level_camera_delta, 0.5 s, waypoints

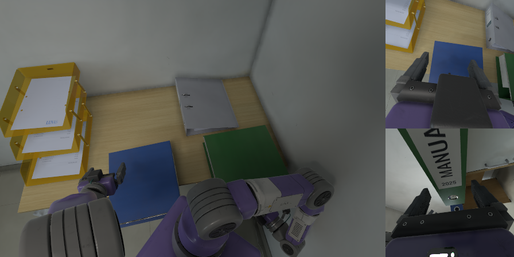R 242 911 230, -60 4 80, 0 100 -4, 94. L -288 683 258, -10 64 76, 99 -4 17, 94. Camera 952, 0 85 53, 100 0 0

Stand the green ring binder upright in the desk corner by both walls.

R470504588500550498500 L500500500
